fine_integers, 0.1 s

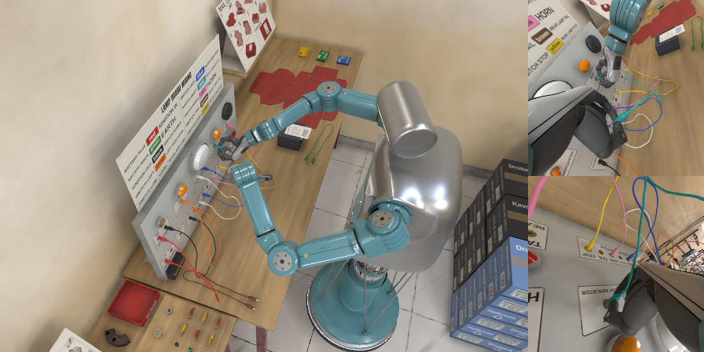R 710 -66 241, 100 1 -6, -4 71 -70, 1, tips 18 34 106, 19 56 108, 7 45 63. L 553 102 247, 0 0 -100, -66 75 0, 0, tips 19 -38 105, 20 -58 107, 6 -45 63. Base. Camera 200 877 1329, 20 -61 -77, -95 -32 0
70986,-6613,24069,-6347,15333,-5911,98,1766,3437,10617,1861,5574,10775,676,4496,6298,55307,10163,24679,-11101,29337,41,0,1920,-3791,10485,1962,-5800,10672,601,-4513,6302,0,0,0

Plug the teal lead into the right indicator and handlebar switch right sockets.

71723,-6786,24076,-6347,15338,-5937,0,2051,5295,9595,2350,3690,9234,676,4499,6290,55387,10161,24633,-11103,29348,42,0,2118,-5005,9873,2129,-4540,9932,603,-4474,6299,3,0,0
